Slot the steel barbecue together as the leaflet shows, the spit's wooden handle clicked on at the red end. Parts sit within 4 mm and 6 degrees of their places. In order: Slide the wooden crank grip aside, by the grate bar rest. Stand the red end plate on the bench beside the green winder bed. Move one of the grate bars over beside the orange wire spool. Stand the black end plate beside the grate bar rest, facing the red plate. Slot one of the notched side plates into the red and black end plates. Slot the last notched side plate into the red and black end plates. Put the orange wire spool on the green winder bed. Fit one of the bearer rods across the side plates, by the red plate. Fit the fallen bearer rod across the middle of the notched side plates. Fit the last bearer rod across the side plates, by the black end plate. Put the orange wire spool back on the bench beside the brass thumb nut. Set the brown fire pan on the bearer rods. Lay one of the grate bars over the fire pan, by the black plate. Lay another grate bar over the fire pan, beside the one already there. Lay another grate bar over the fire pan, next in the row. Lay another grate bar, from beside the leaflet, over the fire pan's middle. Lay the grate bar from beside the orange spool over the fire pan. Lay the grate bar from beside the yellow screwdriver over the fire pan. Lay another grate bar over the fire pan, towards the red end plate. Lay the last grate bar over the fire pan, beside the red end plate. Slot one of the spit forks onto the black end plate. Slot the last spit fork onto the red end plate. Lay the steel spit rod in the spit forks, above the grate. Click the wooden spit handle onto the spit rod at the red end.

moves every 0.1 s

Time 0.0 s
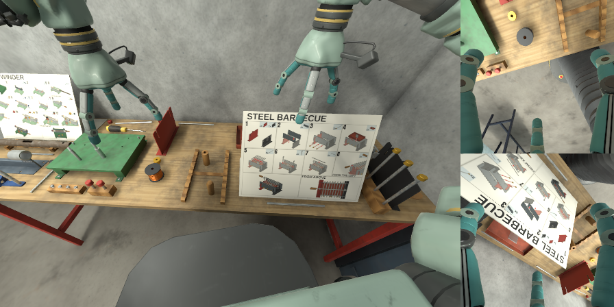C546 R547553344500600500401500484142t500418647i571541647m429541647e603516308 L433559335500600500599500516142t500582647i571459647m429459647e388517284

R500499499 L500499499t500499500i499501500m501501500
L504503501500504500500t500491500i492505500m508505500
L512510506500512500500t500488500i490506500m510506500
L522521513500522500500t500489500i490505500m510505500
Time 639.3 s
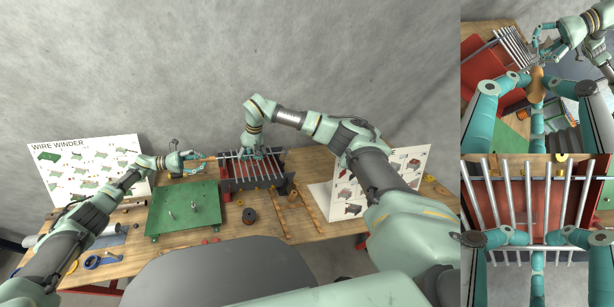C546 R522630366500600500408500539024t500480633i518510632m483510633e581570326 L472628362599501513501400500017t500514644i516491645m485491645e405607286

R500486499 L503497498
R501482498 L503498498
R501472498 L502498498
R501461498
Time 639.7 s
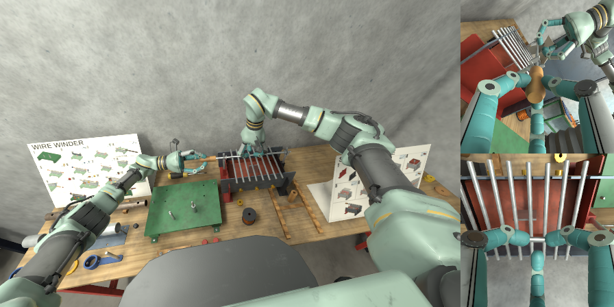C546 R522624366500600500408500539023t500480632i517510632m483510633e581567327 L473627362599501513501400500017t500514644i516491645m485491645e405607286

R500452499
R500449499
R499455498
R500464498
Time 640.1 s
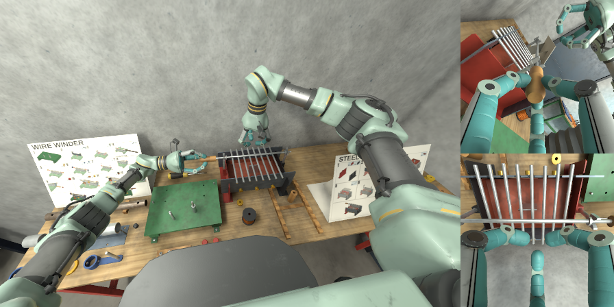C546 R522608367500600500408500539023t500480632i517510632m483510633e581556328 L473627362599501513501400500017t500514644i516491645m485491645e405607286

R500478498
hold
hold
hold
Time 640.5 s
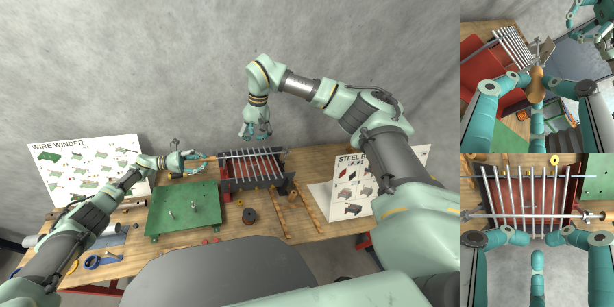C546 R522602366500600500408500539023t500480632i517510632m483510633e581553328 L473627362599501513501400500017t500514644i516491645m485491645e405607286

hold
hold
R499499498
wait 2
R500498499
hold
Lt500469478m539522464
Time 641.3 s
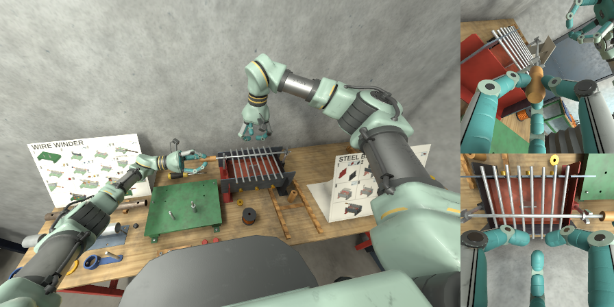C546 R522602367500600500408500539023t500480632i517510632m483510633e581553328 L473627362599501513501400500017t500514644i516491645m485491645e405607286

hold
Lt500483491i477514486m523513486
Lt500501500i499500500m500501500
Lt500501500i501499500m499500500
Lt500502500i501499500m498499500
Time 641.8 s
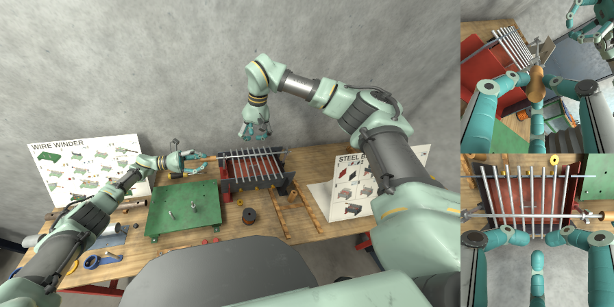C546 R522602367500600500408500539023t500480632i517510632m483510633e581553328 L473627362599501513501400500022t500517645i517490646m483490646e405607286

Lt500503499i502499499m498499499
Lt500509500i506497500m494496500
Lt500511501i509495500m491495500
Li507496501m493496501
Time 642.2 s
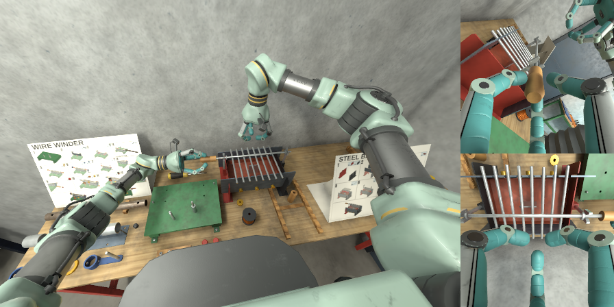C546 R522602367500600500408500539023t500480632i517510632m483510633e581553328 L473627362599501513501400500035t500525645i523487646m478487646e405607286

Lt500505501i503498501m496498501
hold
L497499498
L492498497
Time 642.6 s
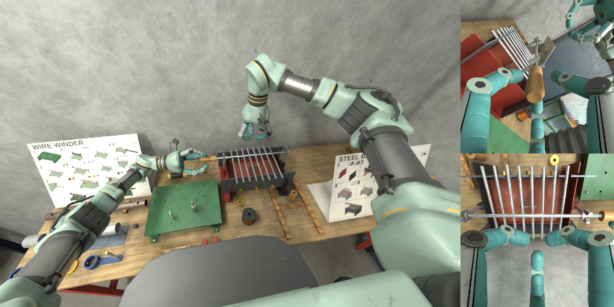C546 R522602367500600500408500539023t500480632i517510632m483510633e581553328 L472627362599501512501400500044t500529646i526485647m474485647e405607286

L482498496
L473497494
L465493493
L461485493
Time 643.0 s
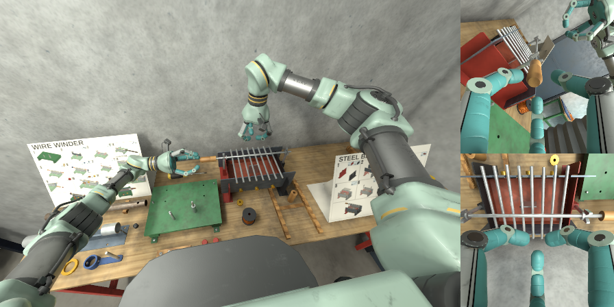C546 R522602367500600500408500539023t500480632i517510632m483510633e581553328 L463626361599501513501400500044t500529646i526485647m474485647e401606285

L463479493
L469478494
L479483495
hold
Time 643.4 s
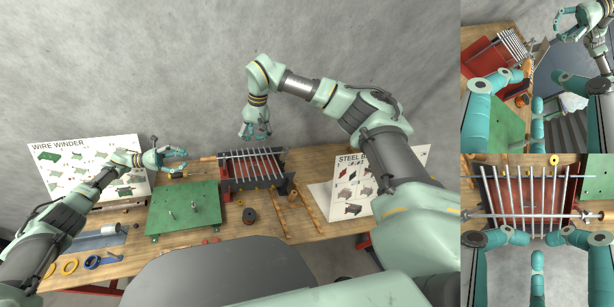C546 R522602367500600500408500539023t500480632i517510632m483510633e581553328 L452620359599501513501400500044t500529646i526485647m474485647e395601283

hold
L501498498
hold
hold
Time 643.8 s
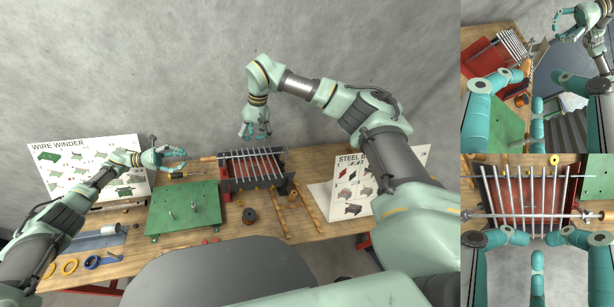C546 R522602367500600500408500539023t500480632i517510632m483510633e581553328 L452620359599501513501400500044t500529646i526485647m474485647e394601283

hold
hold
hold
hold
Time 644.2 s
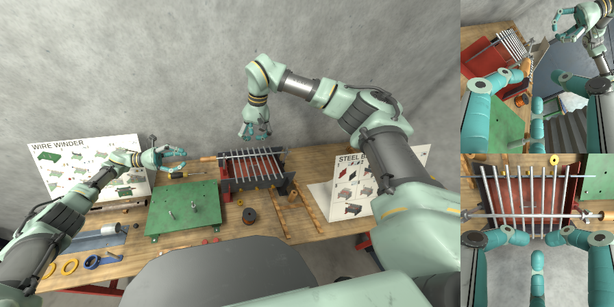C546 R522602367500600500408500539023t500480632i517510632m483510633e581553328 L452620359599501513501400500044t500529646i526485647m474485647e394601283

done
